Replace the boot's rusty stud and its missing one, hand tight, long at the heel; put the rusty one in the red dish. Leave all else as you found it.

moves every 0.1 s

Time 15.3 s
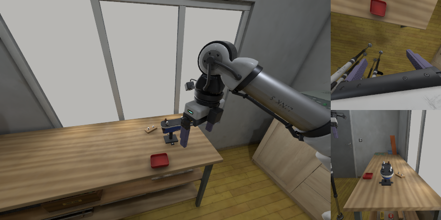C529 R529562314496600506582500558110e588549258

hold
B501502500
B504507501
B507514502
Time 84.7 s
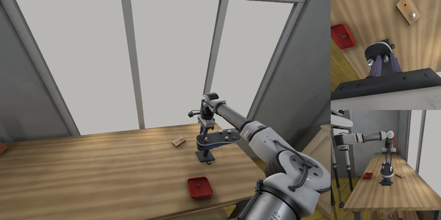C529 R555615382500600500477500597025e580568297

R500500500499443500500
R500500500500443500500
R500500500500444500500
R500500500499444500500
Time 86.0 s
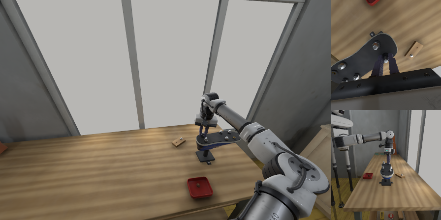C529 R555615382500600500402500518015e581571297

hold
hold
R500500500500509500500
R500500500500529500500e500502501
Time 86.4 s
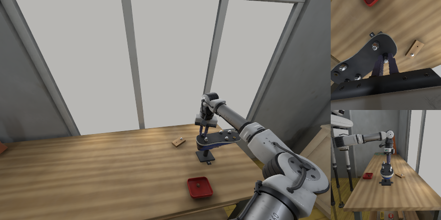C529 R555615382500600500404500527015e581571297

R500500500500547500500
R500500500500555500500
R500500500501557500500
R500500500501557500500
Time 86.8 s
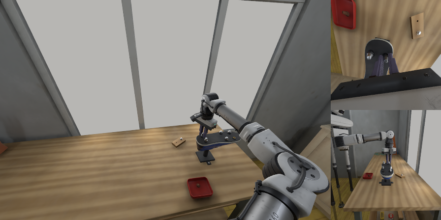C529 R555615382500600500442500581015e580570297

R500500500500556500500
R500500500500556500500
R500500500501557499500
R501500500501557499500
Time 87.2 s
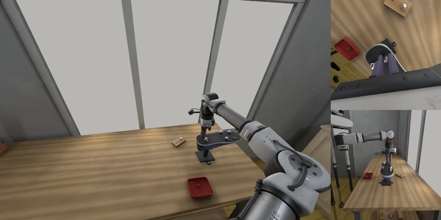C529 R555615383500600500528500596015e580568297

R501500500501556500500
R501500500500556500500
R500500500500557499500
R500500500501557499500
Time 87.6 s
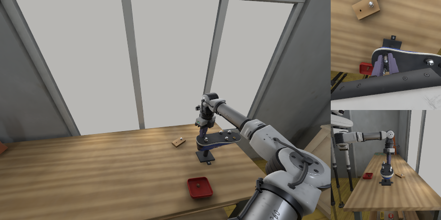C529 R555615383500600500589500546015e580566297

R500501500501556499500
R500501499500556500500
R500501499500557500500e499496500
R500501500500557499500
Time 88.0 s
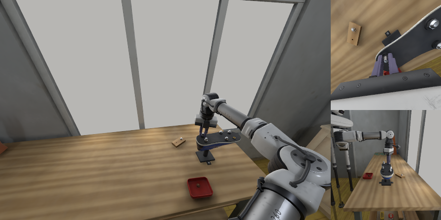C529 R555615383500600500595500468015e580563296

R500501500500557499500
R500501500501556499500
R500501499501556499500
R500501499500556500500
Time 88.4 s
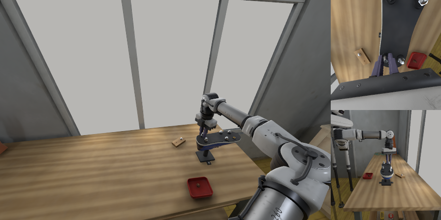C529 R555615383500600500543500410015e579560296

R500501499500557500500
R500501500500557500500
R500501500500557500500
R500501500500556500500e497493500
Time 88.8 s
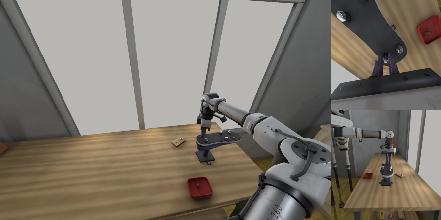C529 R555615383500600500464500407015e578556295

R500501500500548499515
R500501500500528500510
hold
hold
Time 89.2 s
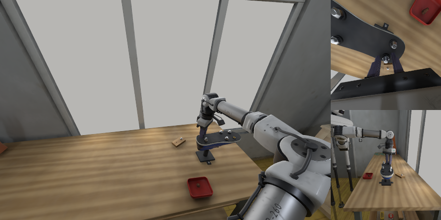C529 R555615382500600500434500424029e577554295

R500499500500491500500
R500499500500471500500
R500500500500453500500
R500501500500445500500
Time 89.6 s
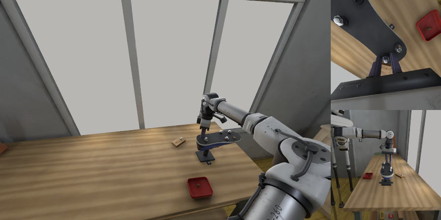C529 R555615382500600500475500403025e578556295

R500500500500443500500
R500500500499443500500
R500499500499443500500
R500500500500444500500
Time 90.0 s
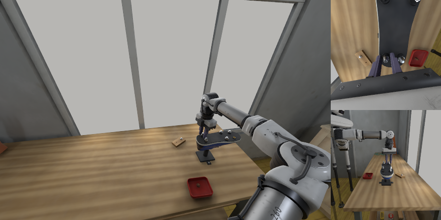C529 R555615382500600500553500415025e579559296

R500500500500444500500
R500500500500443500500
R500500500499443500500
R500500500500444500500
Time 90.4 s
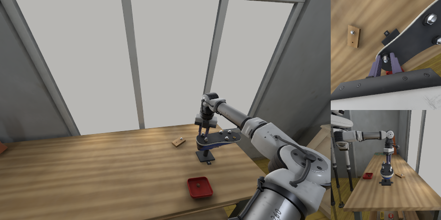C529 R556615382500600500598500479025e579563296

R500500500500444500500
R500500500500443500500
R500500500499443500500
R500500500499444500500
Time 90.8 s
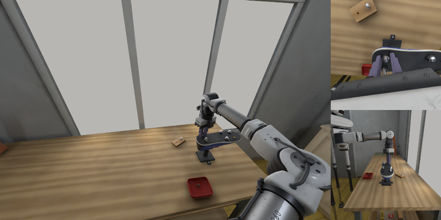C529 R556615382500600500583500556025e580565296

R500500500499444500500
R500500500500443500500
R500500501500443500500
R500500500499444500500
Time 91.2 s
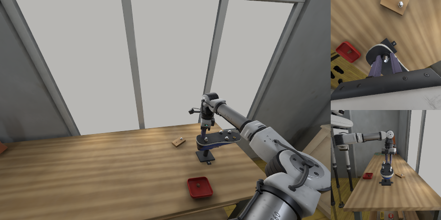C529 R556615383501600500517500599025e580568297

R500500500499444500500
R500500500499443500500
R500500500499443500500
R500500500499444500500
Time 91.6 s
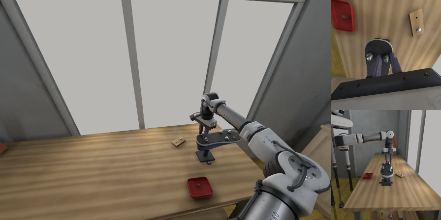C529 R556615382501600500440501580025e580569297

R500500500499444501500
R500500500499443501500
R500500500500452500500
R500499500500473500500
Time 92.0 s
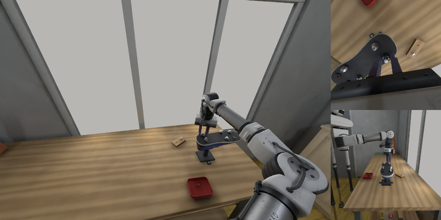C529 R555615382500600500402500522025e580571297

R500499500500491500500
R500500500
hold
R500500500500500500475
R500500500
hold
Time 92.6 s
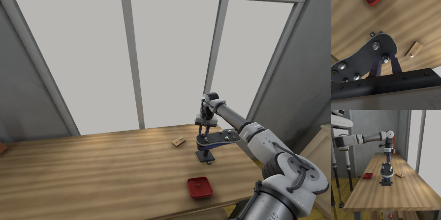C529 R555615382500600500402500518025e580571297

hold
hold
hold
R500500500500508500500
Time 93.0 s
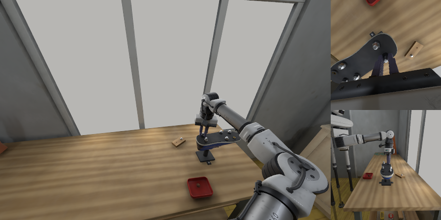C529 R555615382500600500402500518015e580571297

R500500500500528500500
R500500500500545500500e500500500
R500500500500553499500
R500500500501554499500
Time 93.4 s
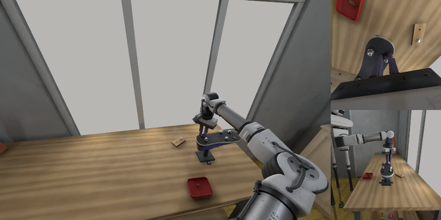C529 R555615382500600500432501573015e580571298

R500500500501554499500
R500500500500553500500
R500500500500553500500
R500500500501554500500
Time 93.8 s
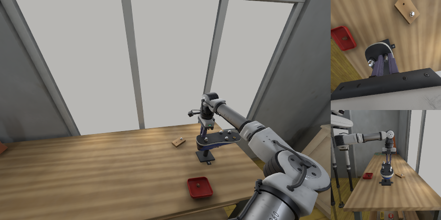C529 R555615382500600500501500600015e580569297

R500500500501554499500
R500500500500554499500
R500500500501554500500
R500500500501554500500e500498500
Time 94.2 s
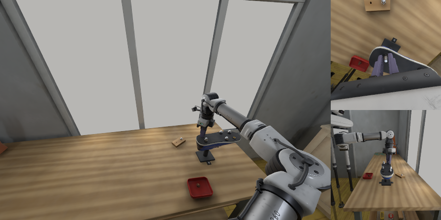C529 R555615383500600500571500571015e580566297

R500500500501554499500
R500500500500554499500
R500500500500554500500
R500500500500554500500
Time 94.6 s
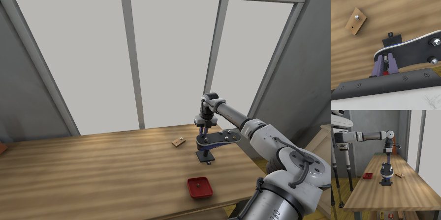C529 R555615383500600500600500502015e580565297

R500500500501554499500
R500500500501551499500
R500500500500544500500
R500500500500536500500
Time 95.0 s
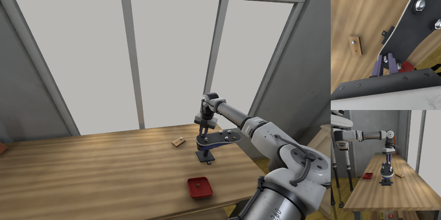C529 R555615383500600500579500439015e579562296

R500500500500529499500
R500500500500525500500
R500500500500521500500
R500500500500516500500
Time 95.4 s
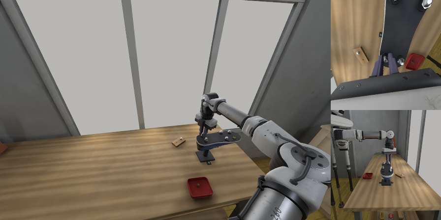C529 R555615383500600500555500416015e579560296

R500500500500511499500
R500500500500507500500
R500500500500505500500
R500500500500504500500
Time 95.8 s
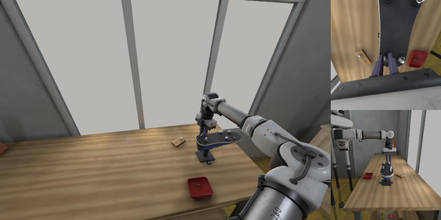C529 R555615383500600500546500411015e579560296

R500500500500504500500
R500500500500500500500
hold
hold
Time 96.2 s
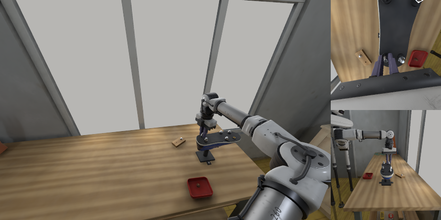C529 R555615383500600500546500411015e579560296

hold
hold
R500500500500500500515
hold
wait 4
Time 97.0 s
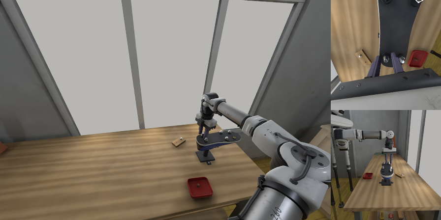C529 R555615383500600500546500411030e579560296

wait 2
R500497500
R500493500500499500500
R498485502500495500500
R495479505500489500500
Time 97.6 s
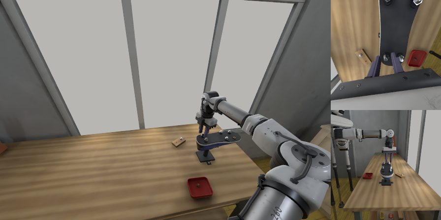C529 R555613383500600500547500412030e578558296

R490477512500480500500
R484480519500470500500
R477490527500460500500
R472503532500453500500
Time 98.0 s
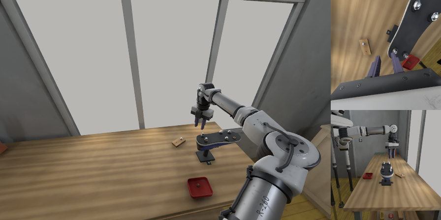C529 R549604390500600500579500439030e572557304

R471519534500450500500
R473532532500449500500
R478541527500451500500
R482543522500453500500
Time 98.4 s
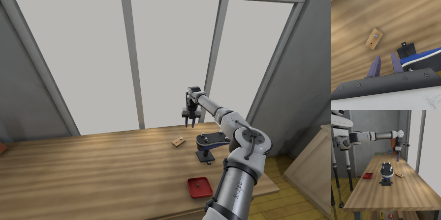C529 R538616403500600499600500505030e562566317

R486543517501459500500
R489542514501465500500
R492537510501472500500
R494531508500479500500
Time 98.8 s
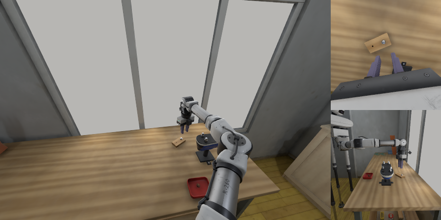C529 R533632408500600500584500554030e557575322

R496522505500487500500
R497515503500493500500
R499507501501497500500
hold
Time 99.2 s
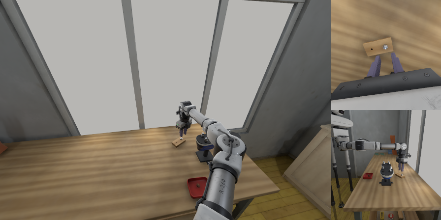C529 R531639410500600500577500564030e556579323

R500500500500500500500
hold
hold
hold
hold
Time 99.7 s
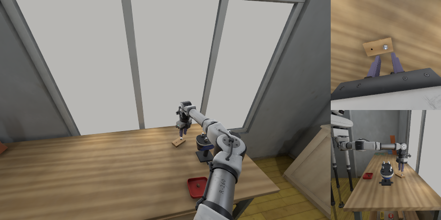C529 R531639410500600500576500565030e556579323

R499504502
R497510504
R495518506
R495523507
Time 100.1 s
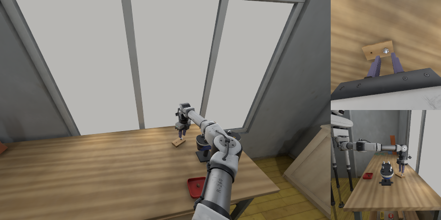C529 R530645412500600500576500565030e554581325

R496523506
R498519503
R500513501
R500507500
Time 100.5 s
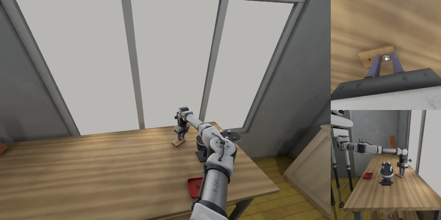C529 R529652413500600500576500565030e552585326

R500503500
R500501500
hold
R500500500500500500479
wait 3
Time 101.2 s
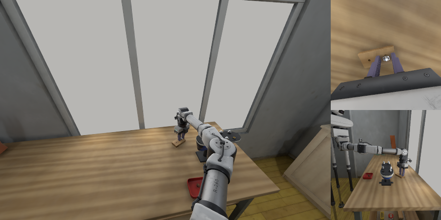C529 R529652413500600500576500565030e552585326

hold
hold
hold
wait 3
R500495500500498500500
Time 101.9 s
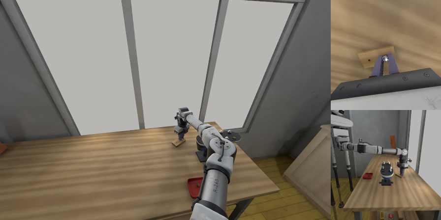C529 R529652413500600500576500565015e552585326

R501489499500495500500
R504477498500490500500
R507466497500483500500
R512454494500475500500
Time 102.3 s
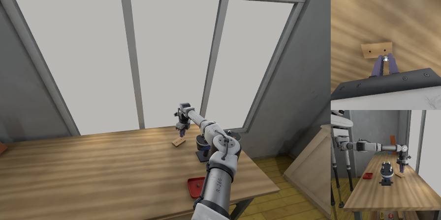C529 R531641412500600500563500578015e553581325

R517448491500469500500
R525447488499466500500
R531449485499464500500
R538454482499464500500
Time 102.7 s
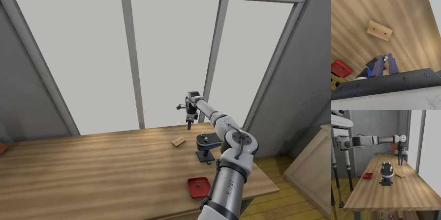C529 R542620407500600500519499598015e559570320

R542458479499464500500
R546464478499464500500
R549469476499464500500
R551474475499464500500
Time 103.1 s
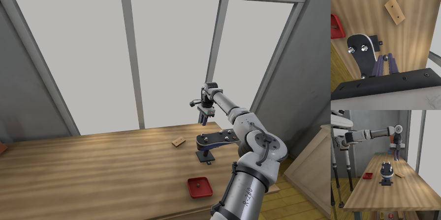C529 R562605398500600500468500595015e568563311

R553479475500464500500
R554485475500464500500
R554491474499466499500
R551498476499470499500
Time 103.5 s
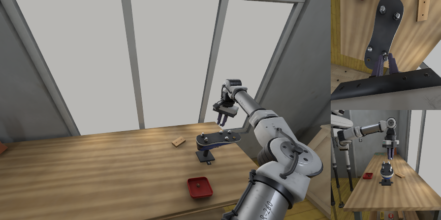C529 R581600389500600500431500572015e575561301

R547503478499475500500
R539508482500482500500
R530509486500488500500
R520508490
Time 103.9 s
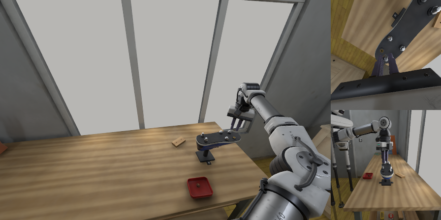C529 R599602381500600500413500549015e580563295

R513506494500498500500
R506504497
hold
hold
hold
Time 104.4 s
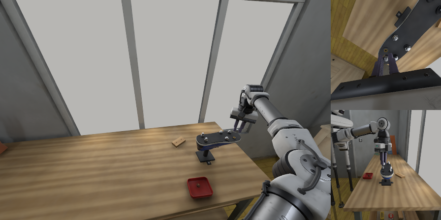C529 R601604380500600500413500549015e581564294

hold
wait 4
R500504500
R500508500
R500514499
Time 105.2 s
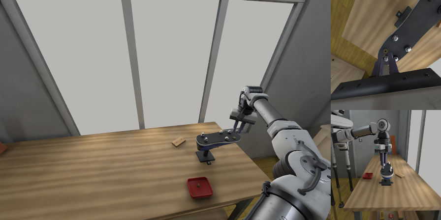C529 R601606380500600500413500549015e582565293

R500518499
R500518499
R500515499
R500511500
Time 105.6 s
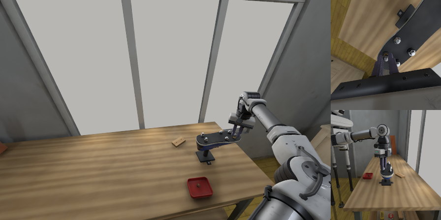C529 R601613379500600500413500549015e583568292

R500507500
R500504500
R500503500
hold
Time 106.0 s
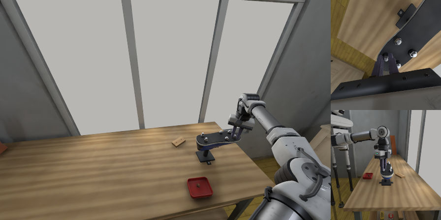C529 R601614379500600500413500549015e584569292

R500501500500504499500
R500501500500523499500
R500501500500544500500
R500501500500556500500
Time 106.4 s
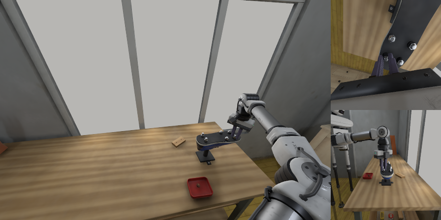C529 R601614379500600500439500579015e584569292

R500501500500558500500
R500501500501559500500
R500501500501559500500
R500501500500559500500
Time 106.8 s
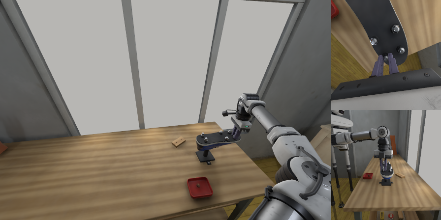C529 R601614379500600500518500598015e583568292

R500501499500559500500
R500501499500559500500
R500501499500558500500e500501499
R500501499500558500500
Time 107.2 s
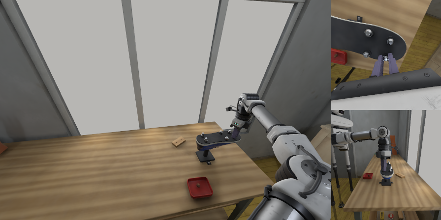C529 R601614380500600500585500553015e583567292

R500501499500558500500
R500501499500559500500
R500501499500559499500
R499501499500559499500
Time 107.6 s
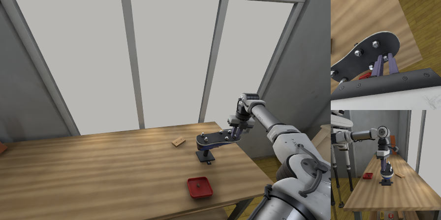C529 R601614380500600500599500483015e583566292

R499500499500558500500
R499500499500558500500
R499499499500558500500
R499499499500559500500
